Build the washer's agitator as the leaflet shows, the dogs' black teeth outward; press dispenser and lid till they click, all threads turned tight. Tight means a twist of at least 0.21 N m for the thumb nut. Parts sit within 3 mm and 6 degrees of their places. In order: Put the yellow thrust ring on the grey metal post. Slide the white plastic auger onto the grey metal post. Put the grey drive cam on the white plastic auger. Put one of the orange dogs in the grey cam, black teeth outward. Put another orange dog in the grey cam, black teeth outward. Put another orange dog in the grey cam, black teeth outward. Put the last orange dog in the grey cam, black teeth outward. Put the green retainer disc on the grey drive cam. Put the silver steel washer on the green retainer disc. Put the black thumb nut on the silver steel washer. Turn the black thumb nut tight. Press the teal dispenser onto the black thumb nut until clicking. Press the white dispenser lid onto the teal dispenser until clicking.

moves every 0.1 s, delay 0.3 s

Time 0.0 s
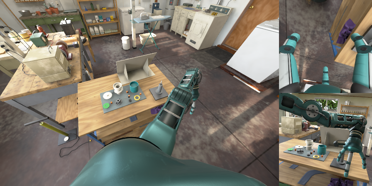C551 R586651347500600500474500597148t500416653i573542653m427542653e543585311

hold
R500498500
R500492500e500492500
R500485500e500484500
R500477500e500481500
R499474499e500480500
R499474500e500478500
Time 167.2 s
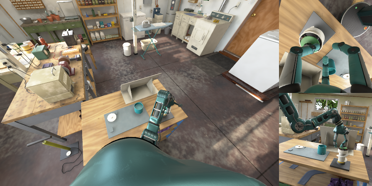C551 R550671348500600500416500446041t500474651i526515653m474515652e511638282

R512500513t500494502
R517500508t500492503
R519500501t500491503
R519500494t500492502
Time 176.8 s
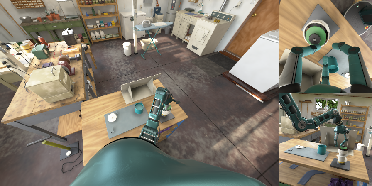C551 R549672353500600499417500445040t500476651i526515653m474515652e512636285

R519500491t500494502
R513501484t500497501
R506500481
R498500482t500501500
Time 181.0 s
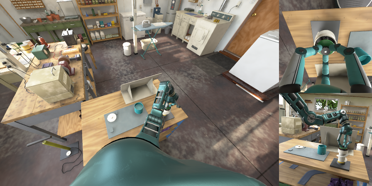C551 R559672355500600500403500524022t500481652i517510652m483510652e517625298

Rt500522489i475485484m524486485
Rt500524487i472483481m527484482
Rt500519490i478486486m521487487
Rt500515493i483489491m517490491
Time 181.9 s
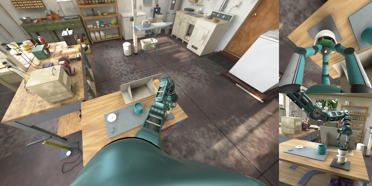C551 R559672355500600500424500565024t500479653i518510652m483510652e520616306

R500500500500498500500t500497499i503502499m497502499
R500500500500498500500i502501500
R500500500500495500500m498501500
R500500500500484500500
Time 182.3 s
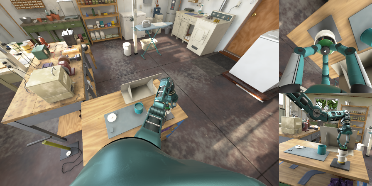C551 R559672355500600500422500562029t500477653i520511652m481511652e520616305

R500500500500472500500i501500500m499500501
R499500499500462500500
R499500499500457500500
R500500499500455500500
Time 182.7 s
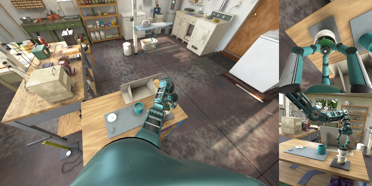C551 R559671355500600500413500550034t500475652i522512652m479512652e519618304

R501500500500455500500
R501500500501455500500
R500500500501455500500
R500500499500455500500
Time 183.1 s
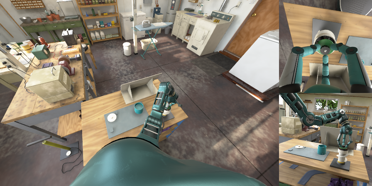C551 R559671356500600500400500492035t500475652i522513652m478513652e517627296

R500500499500458500500
R501500499501473500500
hold
hold
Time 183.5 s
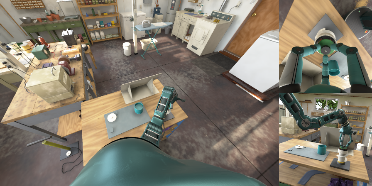C551 R559671356500600499425500434035t500475652i522513652m478513652e517632289

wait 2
R499500500
hold
R498500500
hold
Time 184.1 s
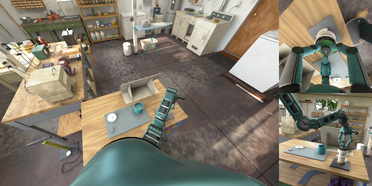C551 R560671355500600501436500423035t500475652i522513652m478513652e518633286

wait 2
R501500500500501500500t500504500i496498500m504498500
R501500500500502500500
R500500500500502500500m504498500
R500500500499505500500t500504500i501500500m504497500
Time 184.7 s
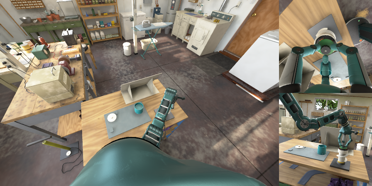C551 R559671355500600500436500423035t500475652i522513652m478513652e518634286

R500500500499519500500t500499500m504498500
R499500500500534500500m502499500
R499500499500543500500t500509496i488493495m511494494
R500500500500544500500t500518492i479488489m519489488
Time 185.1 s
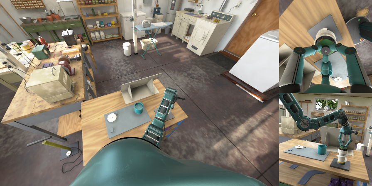C551 R559671356500600500433500426027t500478652i520512653m482511653e518633287

R501500500499544500500t500525488i472484483m526485482
R501499499499544499500t500523489i475486485m523486485
R500499499499545499500
R500499498500545500500t500525487i473484482m525485482
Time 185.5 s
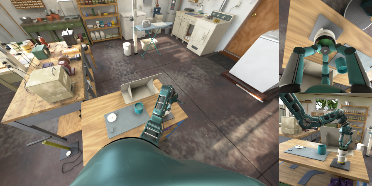C551 R559672355499600500404499470024t500478652i518510652m485509652e516630291

R500499498500544500500t500527485i471482480m528483480
R500499498500541500500i471482480m527483480
R499499498499527500500i471482480m527483480
R499499497i471482479m527483480
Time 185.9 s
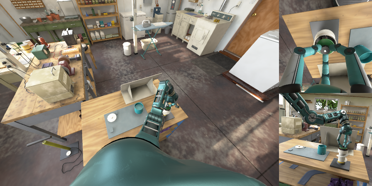C551 R559672355500600500405500532023t500478652i517510651m485509651e518623300

Ri471482479m527483480
Ri471482479m527483480
R499499498500500500500i472481479m527483480
Ri472481479m527483480
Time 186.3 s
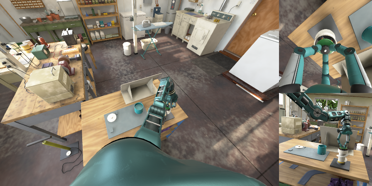C551 R559672355501600500425501566023t500478652i517510651m485509651e520615306

Ri472481479m526483480
Ri472481480m526482480
Rt500523488i475483484m523485484
R499499498500499501500t500510496i489492495m510493495
R499499497501498502500t500499500i500500501m500500501
R499499497501497502500t500499500i501500500m499500500
R499500498500497501500t500499499i501501499m499501499
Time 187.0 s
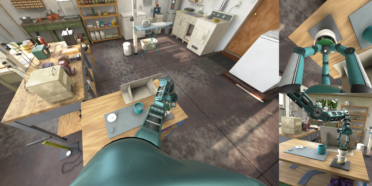C551 R559672355502600500425502567023t500478652i518510651m485509651e520615306

R499500498500497500500t500498500i502501499m499500499
R499500499500497500500t500498500m500500499
R499500500500497501500t500499500
R500500501500496501500m502499498
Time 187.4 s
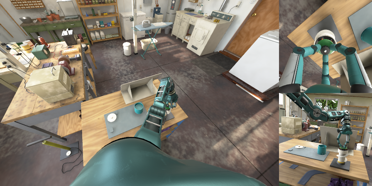C551 R559672355500600500424500565029t500476652i519511652m482511652e520616306

R500500500500486500500t500501500
R500500500500474500500m502499499
R499500499500463500500
R499500499501457500500
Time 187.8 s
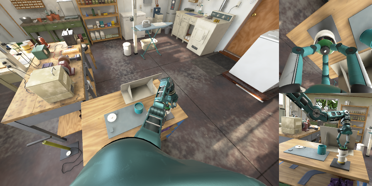C551 R559671355500600500420500560030t500475652i521512652m481511651e520616305

R499500499501455500500
R500500499500455500500
R500500500500455500500
R500500500501454500500
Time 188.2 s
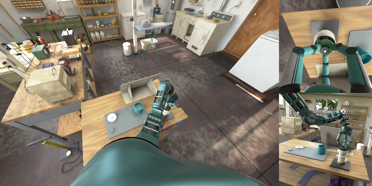C551 R559672355500600500401500511030t500475652i521512652m482510651e517625299

R500500500501454500500
R501500499501456500500m499501500
R501500499500470500500m497502501
R501500500500486500500
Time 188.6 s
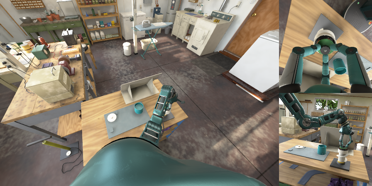C551 R559671355500600500414500449029t500475652i521512652m482510651e516631290

hold
Rt500499500i501500500m498501500
Rt500501500i500500501m500500501
R499500499500502500500t500504500i497498501m503498501
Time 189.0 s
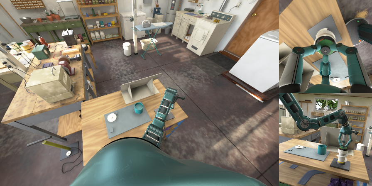C551 R559671356500600500437500422031t500476652i521512652m480512652e518633287

hold
R499500500500503500500t500504500i496498500m505497500
R500500500500504500500t500499500i500500499m505497500
R500500500500516500500t500504498i494497497m505497497
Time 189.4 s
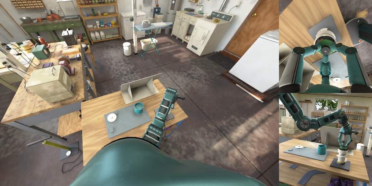C551 R559672355500600500436500423029t500477652i520512653m480511653e518633286

R500500500500531500500t500514494i482489491m517490490
R500500500500542500500t500521490i475486486m523486484
R500500500500544500500i477487487m522487486
R500499500500544500500t500521490i477486486m523486485
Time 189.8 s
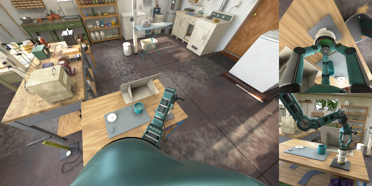C551 R559672355500600500425500434026t500477652i519511652m483510653e517633287

R500499500499544500500i476486485m524486484
R500499500499545500500t500521489
R499499500499545500500t500522489i475485484m525485483
R499499499500544500500i475485484m526485483
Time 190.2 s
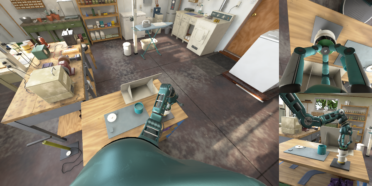C551 R559672355500600501401500489023t500479652i517510652m484509652e516629293

R499499499500543500500t500524487i473484482m527484481
R499499499500530500500t500526485i471482479m530482478
R499499499499514500500i471482479
Ri471482479m530482478
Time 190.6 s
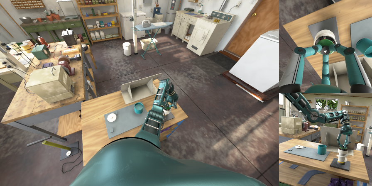C551 R559672355500600500413500550023t500479652i517510652m484509652e518621302

Ri471482479m530482478
R499499499500500500500
hold
hold
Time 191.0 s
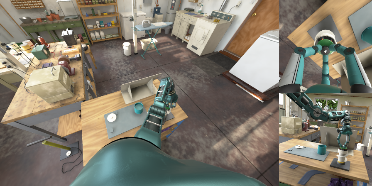C551 R559672355500600499425500566023t500480652i517510652m484509652e520615306

hold
Rt500524487i472483481m529482479
R499499499501499500500t500512495i486491493m515491492
R499499499501498500500t500499500i499500500m501500500
R499499499500498500500i501500500m499500500
R499499499500498501500t500499500i501501500m499501500
R499500500500497501500t500499499i502501499m499500499
R500500500500497500500t500498499m499500499
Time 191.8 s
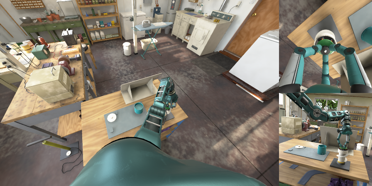C551 R559672355500600500424500565024t500478652i518510652m483510652e520616305

Ri502501500
R500499500501496500500
R500500500501484500500t500501500
R500500500500471500500i501501500m498501500
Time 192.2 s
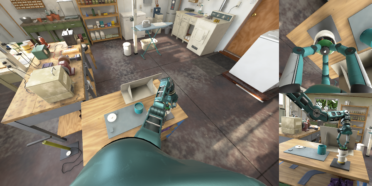C551 R559672355500600500422500562029t500476652i519511651m481511652e520616305

R500500500500461500500t500500501
R499500500500457500500
R500500499500455500500
R500500500501454500500
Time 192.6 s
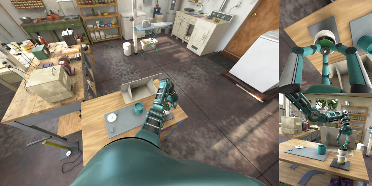C551 R559672355500600500410500544031t500476651i520512652m480511652e519620302

R500500500501454500500i501501501
R500500499500455500500t500499500m499500500
R501500499500455500500
R501500500501458500500
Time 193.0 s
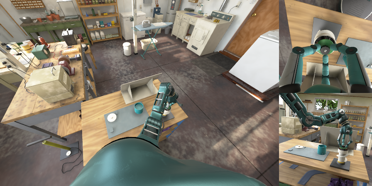C551 R559671356499600500401499483033t500475652i521512652m479512652e517629294

R500500500501473500500
R500500500501489500500
hold
R500500500500500500500
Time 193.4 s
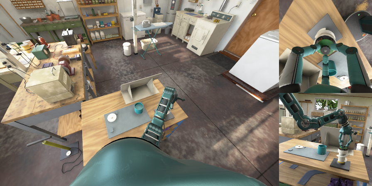C551 R559672355500600500430499429035t500474652i522513653m478513652e518633287

Rt500503500i497498500m502499500
R500500499500501500500t500505500i495497500m504498500
R500500499500502500500
R500500499500503500500t500505500i499500500m504498500
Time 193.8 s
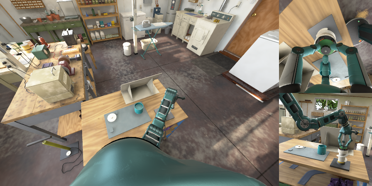C551 R559671356500600500437500422035t500474652i522513653m478513652e518633286

R499500500500506500500t500499500m504498500
R499501500499519500500m504498500
R499501500499534500500t500507497i491495496m506497497
R500500500500543500500t500518492i480488489m516491490
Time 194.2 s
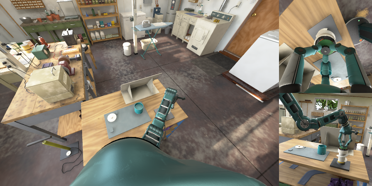C551 R559671355500600500435500424027t500478653i519511653m482511652e518633286

R501499500500544499500t500524489i474485484m522487485
R501499500500544500500
R500499500500545500500t500524488i474484483m524485484
R499499500500545500500t500526486i471482480m527484481
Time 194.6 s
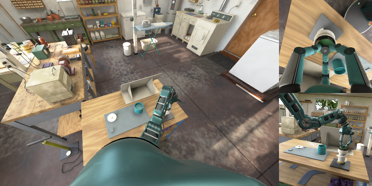C551 R559672355499600500408500462024t500478653i518510652m484509651e517632290

R499499500499543500500t500527485i470482478m529483479
R499499500499533500500i470482478
R499498500500523500500i470482479
R499498499500517500500
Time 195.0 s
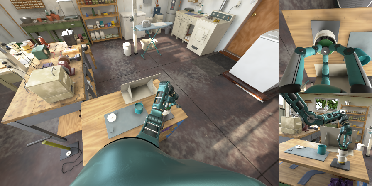C551 R559672355500600501403500522023t500480652i517510652m484509651e517626298

R499499499500516500500
R499499499500495500500
hold
hold
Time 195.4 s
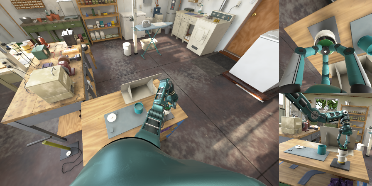C551 R559672355500600500414500551022t500480652i517510652m484509651e519620303

Ri471482479m529482479
Ri471482479m529482479
Rt500514493i484490491m516490491
Rt500499500i499500500m501500500
Ri501500500m499500500
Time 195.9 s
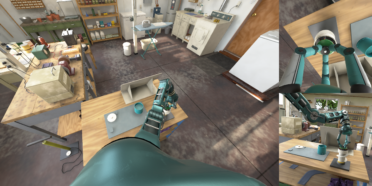C551 R559672355500600500411500545022t500480652i517510652m484509651e518621302

Rt500499500i501501500m499501500
Rt500499499i501501499m499501499
R500500500t500498499i502501499m499501499
Rt500494500i505503500m495503500
Ri505503501m495503501
Rt500497501
hold
